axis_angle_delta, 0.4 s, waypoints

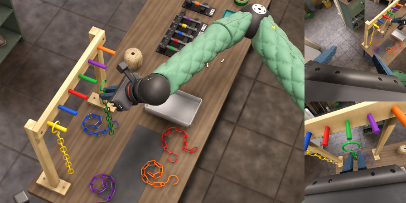R 812 -214 375, 79 -8 -61, -11 -99 -1, 13. L 796 266 620, 56 -47 -68, -81 -51 -31, 110. Camera 417 520 1665, 17 -50 -85, -95 -32 0

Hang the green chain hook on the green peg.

right position: 0.3 0.0 0.1; rotation: 0.20 -0.88 0.44 0.1; gripper: 0.1
left position: -0.1 0.1 0.1; rotation: 0.30 -0.82 0.49 0.1
